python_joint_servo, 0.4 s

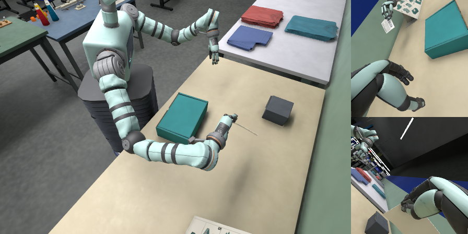R joints 24 54 24 76 147 -85 -43, 535 -443 1029, 54 56 -63, 39 49 78, 0, tips 12 36 103, 18 42 105, 2 44 104. L joints 65 15 -16 88 100 -122 14, 539 11 982, 4 2 -100, -20 98 2, 40, tips 13 -13 105, 18 -66 105, 3 -66 105. Torso joints 216. Base. Camera 342 -838 1579, -2 61 -79, 100 -2 -4
right.servo_j([0.414, 0.946, 0.426, 1.333, 2.560, -1.475, -0.759])
right.gripper.move(0.000)
right.move_thumb(0.012, 0.036, 0.103)
right.move_index(0.018, 0.042, 0.105)
right.move_middle(0.002, 0.044, 0.104)
left.servo_j([1.133, 0.267, -0.276, 1.528, 1.749, -2.137, 0.253])
left.gripper.move(0.040)
left.move_thumb(0.013, -0.013, 0.105)
left.move_index(0.018, -0.066, 0.105)
left.move_middle(0.003, -0.066, 0.105)
torso.move(0.216)
base.move(0.000, 0.000, 0.000)

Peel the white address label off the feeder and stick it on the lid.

right.servo_j([0.416, 0.945, 0.423, 1.336, 2.555, -1.471, -0.758])
right.move_thumb(0.017, 0.061, 0.089)
right.move_index(0.016, 0.022, 0.093)
right.move_middle(0.004, 0.034, 0.098)
left.servo_j([1.130, 0.268, -0.272, 1.526, 1.750, -2.136, 0.248])
left.move_middle(0.003, -0.065, 0.105)
base.move(-0.036, -0.027, -0.226)
